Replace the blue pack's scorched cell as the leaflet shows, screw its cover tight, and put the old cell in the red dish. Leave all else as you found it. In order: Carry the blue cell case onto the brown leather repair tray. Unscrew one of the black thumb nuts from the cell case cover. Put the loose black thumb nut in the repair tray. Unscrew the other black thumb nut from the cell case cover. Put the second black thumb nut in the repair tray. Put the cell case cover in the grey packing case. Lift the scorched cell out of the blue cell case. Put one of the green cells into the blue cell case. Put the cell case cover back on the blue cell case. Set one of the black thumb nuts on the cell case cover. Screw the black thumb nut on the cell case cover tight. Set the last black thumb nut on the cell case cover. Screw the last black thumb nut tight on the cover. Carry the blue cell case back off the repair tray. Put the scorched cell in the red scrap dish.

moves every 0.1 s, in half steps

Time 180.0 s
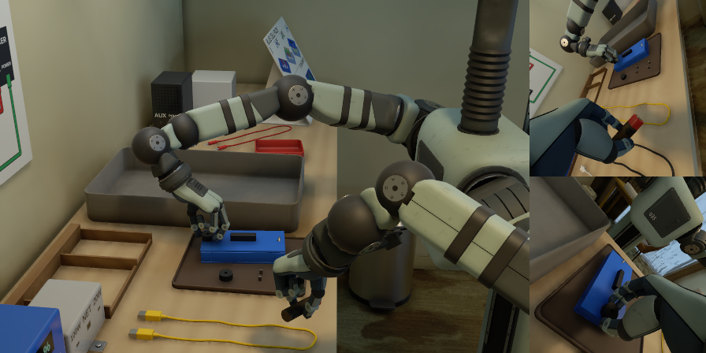C523 R472640512500600501597500478021t513523604i520558605m505557605r492534556e513581545 L512624432500600500567500426005t513473604i513448605m505462553r492463547e580586377

R503500503500522500500t500505499
R503500503500564500500t500505499i499497500m500497499
R503498503498594501500t501506499r500500498
R503498503498604501500t503508498i499496499m500496499r500500498
R503498501500606500500t503509498i500496499r500500498
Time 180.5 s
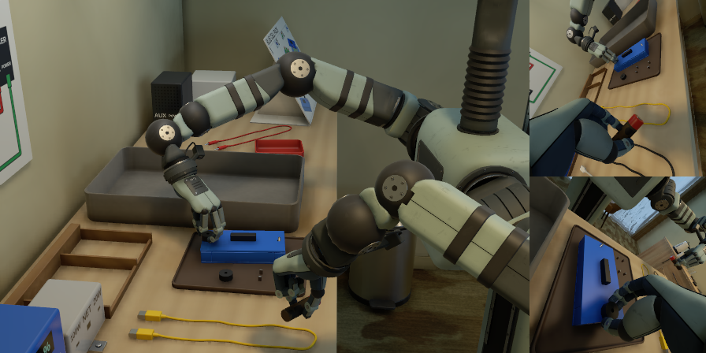C523 R472640513500600500566500425019t511525604i519556605m505556605r492534552e516571560 L512624432500600500567500426005t513473604i513448605m505462553r492463547e580586377

R503498501500606500500t503510497i500495499m500495499r500500498
R503500501501606502500t503512497r500500498
R503500501501606502500i499495499r500500498e538470565
R503498503498586501500t503513496i499494498m500495498r500501498
R501498502498542501500r500501498
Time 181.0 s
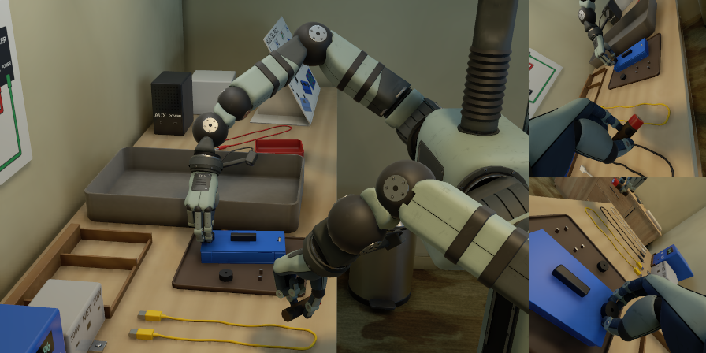C523 R472640513500600500477500403017t512526604i520556605m505555605r492534549e526561578 L512624432500600500567500426005t513473604i513448605m505462553r492463547e580586377

R501500502500510500500t503512497
hold
Ri499493499r500501499
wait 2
R500500500t503510497i499494499
Rt503508498i499496499m499497499
Rt503507498
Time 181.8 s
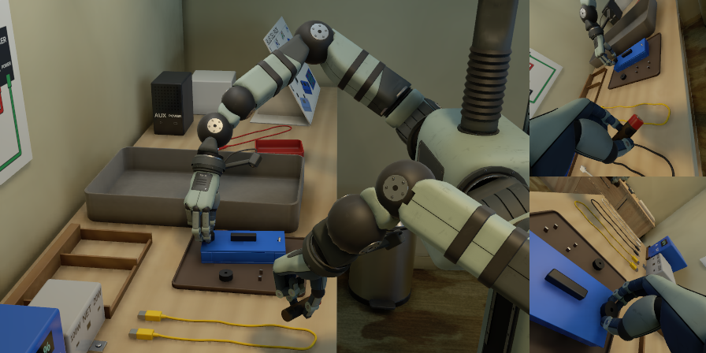C523 R472640513501600500472500404018t513525604i520556605m505554605r492536547e526560579 L512624432500600500567500426005t513473604i513448605m505462553r492463547e580586377

Rt502506499i499497499m500499500
Rt502505499m500499500r500500501
R501500502500502500500t502508498i499496499m500498500
R501504502501516502500t502517494i499492497m500494497
R501508502501530502500t503526489i498487495m500489495
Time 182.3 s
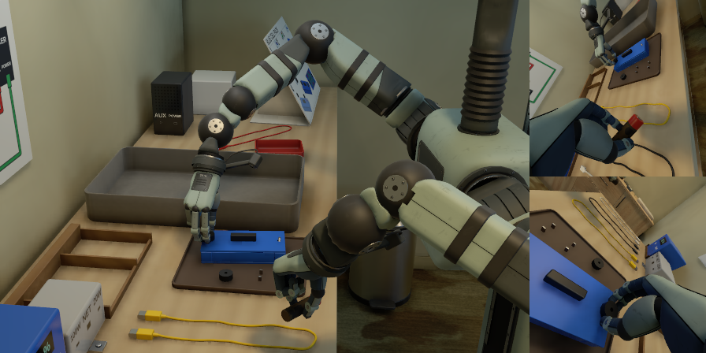C523 R472640513500600500468500405017t513525604i520556605m505554605r492536548e526560579 L512624432500600500567500426005t513473604i513448605m505462553r492463547e580586377

R501508502500536500500t503526489i498487496
R501508502500538500500t504526489i498486496
R500510500500538500500r500500499
R500510500502538499500
R501510502502538499500i498487496m499491497
